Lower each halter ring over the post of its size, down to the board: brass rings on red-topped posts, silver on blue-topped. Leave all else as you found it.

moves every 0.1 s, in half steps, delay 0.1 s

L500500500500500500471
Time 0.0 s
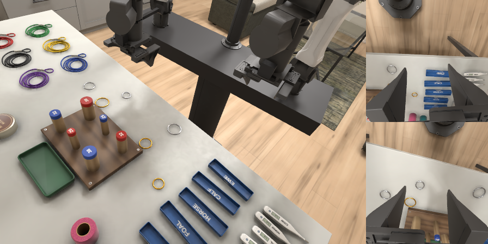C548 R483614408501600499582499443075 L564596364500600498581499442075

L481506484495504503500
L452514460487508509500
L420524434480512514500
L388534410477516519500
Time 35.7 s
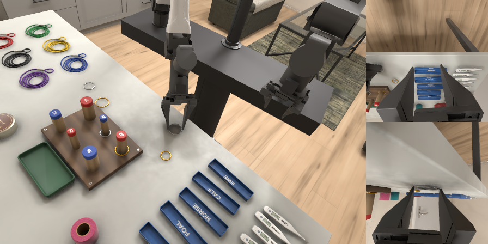C548 R514643363505559419600499506045 L577607356485597482579501438048

R460422484502514503500
R441398475501522502500
R421374457498530501500
R407362443494534502500
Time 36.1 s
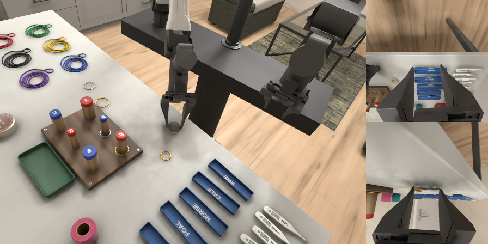C548 R511639363502562421600500502045 L577607356485597482579501438048

R399384443498538501500
R394412447504538502500
R386432445507538503500
R377444440507538503500
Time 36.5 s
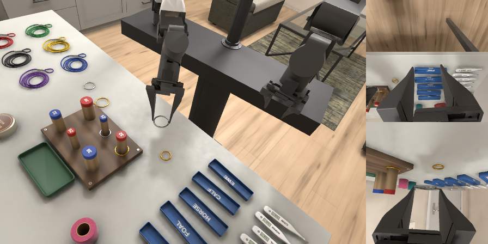C548 R498623353490559420599500487045 L577607356485597482579501438048

R367468429506536501500
R362500428506536501500
R363534437513536501500
R372552446514534500500
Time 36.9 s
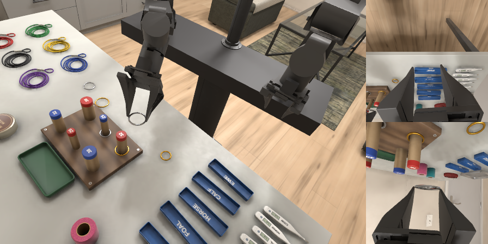C548 R481611340477554419596499472045 L577607356485597482579501438048

R387550447513530501500
R404540450507526500500
R422532452503522500500
R439528455498516501500
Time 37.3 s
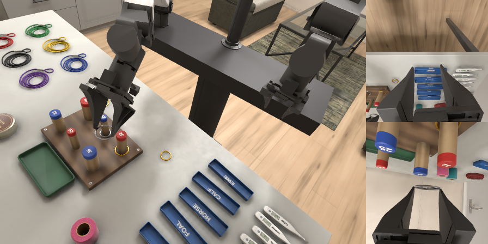C548 R465614331466555423592500460045 L577607356485597482579501438048

R459526458494512502500
R473528465491508501500
R484528477
R489522484
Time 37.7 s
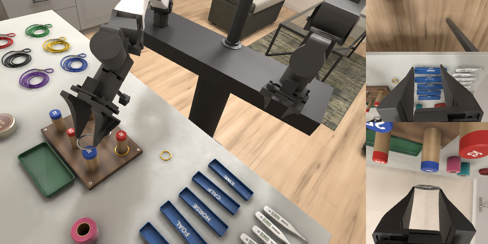C548 R459615325463552423590500456045 L577607356485597482579501438048

R490512485493504500500
hold
hold
hold
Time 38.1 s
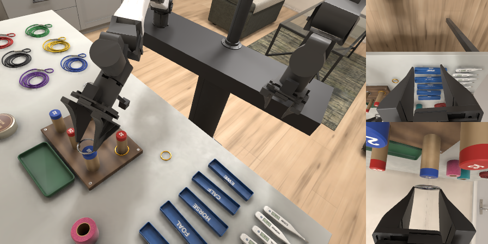C548 R459617324463551423590500456045 L577607356485597482579501438048

R497534500502504499500
R500560507509502496500
R502572510511504495500
R502580513513504494500
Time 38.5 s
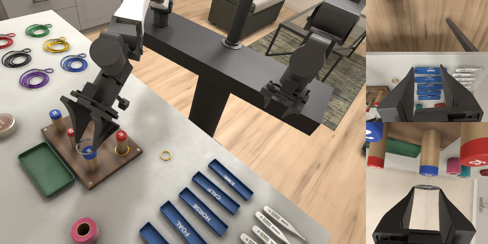C548 R459617324463551422590499456045 L577607356485597482579501438048

R502584513513504494500
R500582514513504494500
R500576514513504494500
R500572514
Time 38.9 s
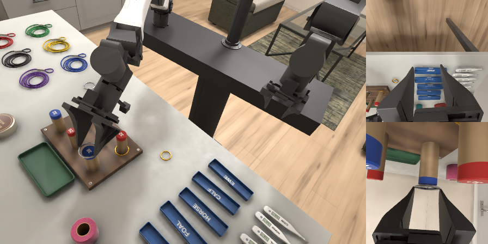C548 R460622324463553424590499456045 L577607356485597482579501438048

R500566514
hold
hold
hold
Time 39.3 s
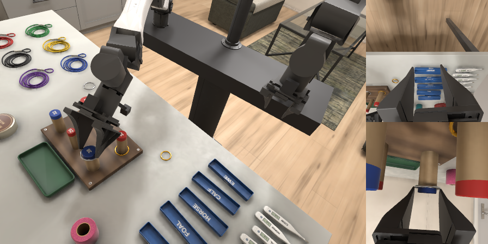C548 R460625325463555425589499455045 L577607356485597482579501438048

hold
R501550504505502497500
R500552500502504496500
R496558498
R494564499502506499500
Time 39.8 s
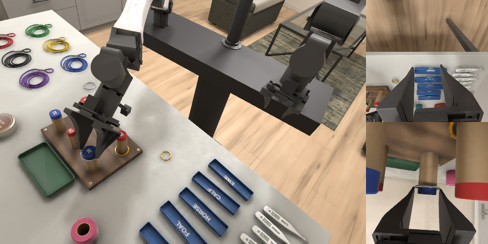C548 R460626325463555425589498455045 L577607356485597482579501438048

R493562500
R492552499
R492544499500506500500
R493542500
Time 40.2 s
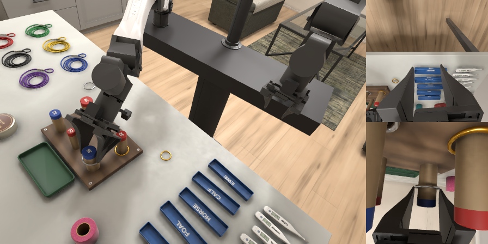C548 R460630325463555426589498454045 L577607356485597482579501438048

R494546502
R494548502
hold
hold
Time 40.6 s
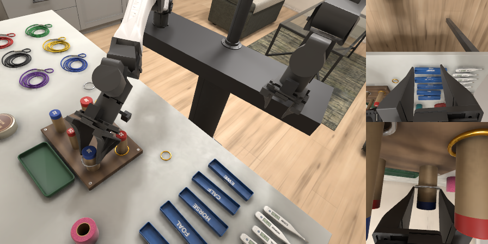C548 R460631324462555425589498454045 L577607356485597482579501438048

hold
hold
R496536501502502499500
R498538497500500500500
hold
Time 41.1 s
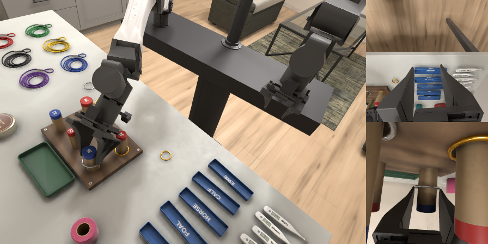C548 R460632324462555426589498454045 L577607356485597482579501438048

R499538498500500500510
R499534498502500499507
hold
hold
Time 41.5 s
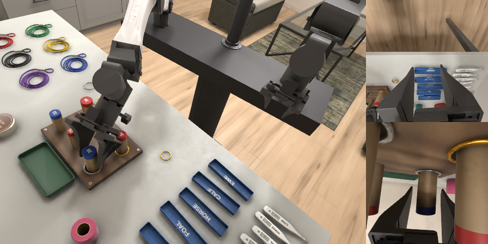C548 R460633324463555425589498454052 L577607356485597482579501438048

R498532501
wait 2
R501480502501496502500
R505434504500492503500
R516392509501488504500
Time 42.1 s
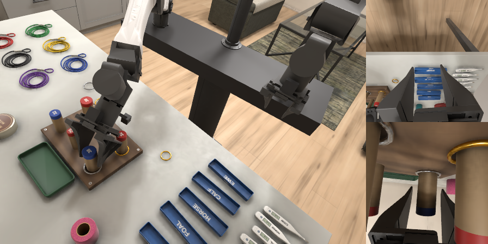C548 R460633324463555425589498454052 L577607356485597482579501438048

R532358514502482506494
R565346523504476502500
R599356530506470498500
R639394542512464496500
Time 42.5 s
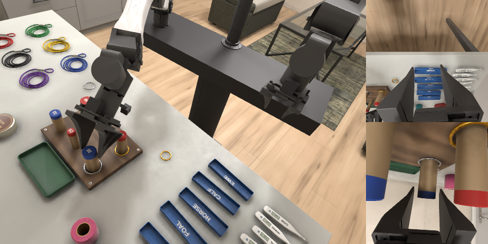C548 R463619326467556424592500460046 L577607356485597482579501438048

R668448556520460493500
R681496564529458492500
R675528565531458493500
R654558556530460494500
